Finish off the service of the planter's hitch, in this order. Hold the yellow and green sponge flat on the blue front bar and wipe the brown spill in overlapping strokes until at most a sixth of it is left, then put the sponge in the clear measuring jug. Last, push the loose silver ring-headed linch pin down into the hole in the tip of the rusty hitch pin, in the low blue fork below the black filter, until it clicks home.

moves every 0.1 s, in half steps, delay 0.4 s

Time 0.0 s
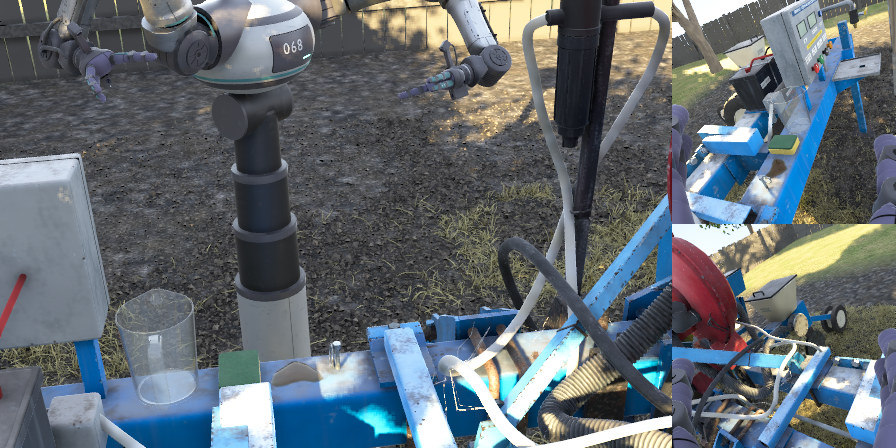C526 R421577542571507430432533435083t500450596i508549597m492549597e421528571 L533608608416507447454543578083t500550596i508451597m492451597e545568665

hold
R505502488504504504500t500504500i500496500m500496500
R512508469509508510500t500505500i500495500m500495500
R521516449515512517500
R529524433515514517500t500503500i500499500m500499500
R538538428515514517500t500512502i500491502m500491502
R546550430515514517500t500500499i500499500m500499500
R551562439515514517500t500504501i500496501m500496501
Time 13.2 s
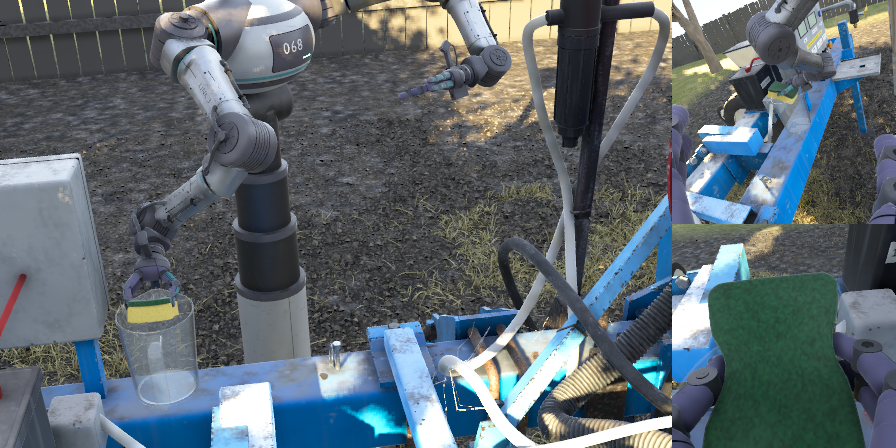C526 R422661520512531406401500488046t500470596i508526597m492528597e459610555 L533608608416507447454543578083t500550596i508451597m492451597e545568665

Rt500505500
Rt500502500i500501500m500499500
Rt500496500i500507500m500506500
Rt500492500i500512500m500510500
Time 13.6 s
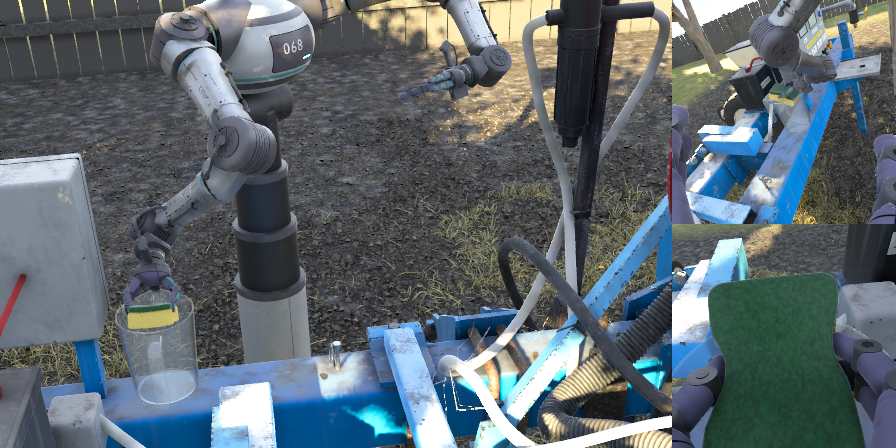C526 R422662520512531406401500488046t500470596i508526597m492528597e458612556 L533608608416507447454543578083t500550596i508451597m492451597e545568665

Rt500493500i500511499m500509500
Rt500495500i500508499m500506500
Ri500503500m500502500
Rt500499500
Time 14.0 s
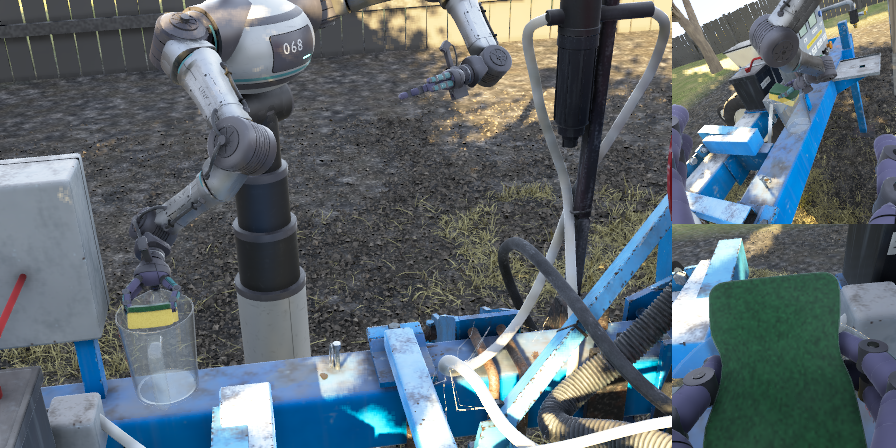C526 R422662520512531406401500488051t500468596i508529597m492530597e458612556 L533608608416507447454543578083t500550596i508451597m492451597e545568665

Ri500499500m500499500
Rt500501500
hold
hold
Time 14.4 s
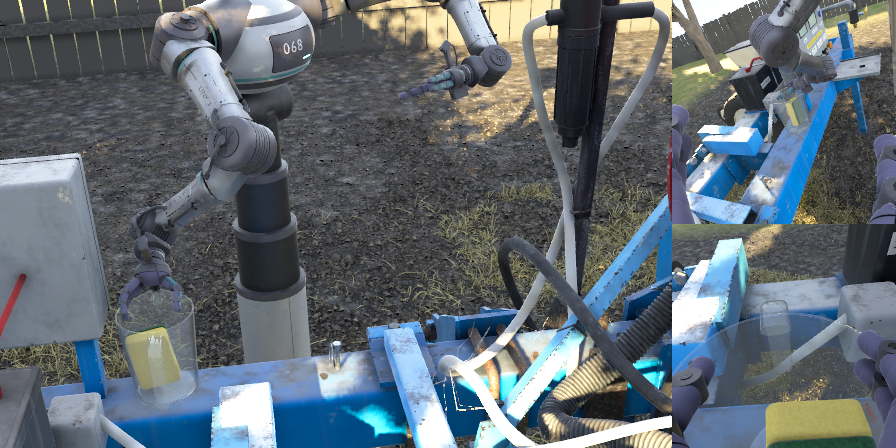C526 R422662520512531406401500488068t500460596i508539597m492539597e458612556 L533608608416507447454543578083t500550596i508451597m492451597e545568665

R500490506
R499478512
R499468518
R497464524
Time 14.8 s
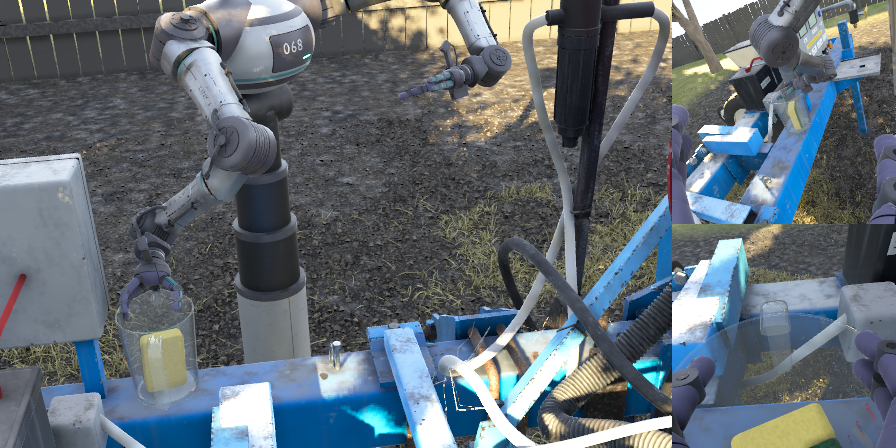C526 R422662520512531406401500488066t500461596i508538597m492538597e458612556 L533608608416507447454543578083t500550596i508451597m492451597e545568665

R494460534
R498460538498498506500
R518466533492488532500
R541472526489476562500e554500547
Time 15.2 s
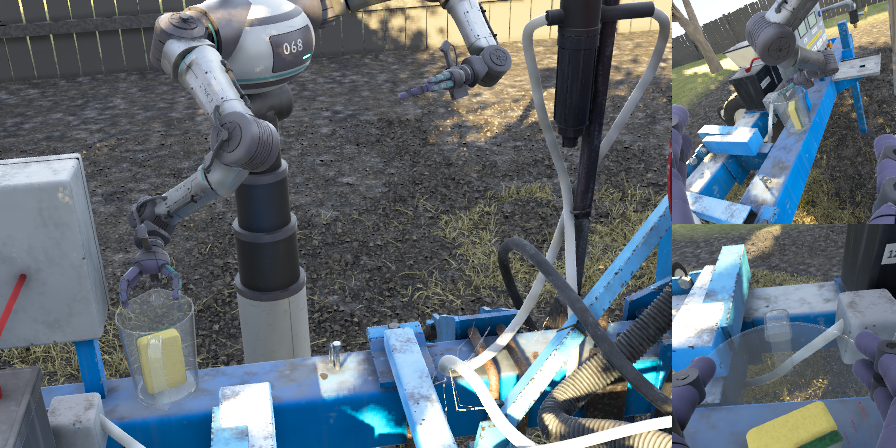C526 R422657522511532406401500488066t500461596i508538597m492538597e460610556 L533608608416507447454543578083t500550596i508451597m492451597e545568665

R555478523486470577500
R563482521484470579500
R567484521484472579500
R567486519484472579500e549468553
